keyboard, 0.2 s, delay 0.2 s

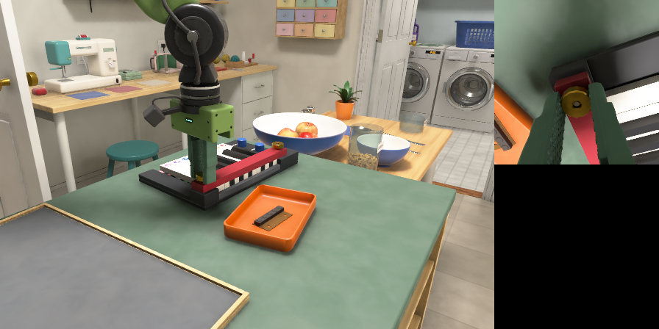R -74 271 597, 0 100 0, -71 0 70, 23. Camera 1158, 0 37 93, 100 -1 0

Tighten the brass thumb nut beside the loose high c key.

> z15
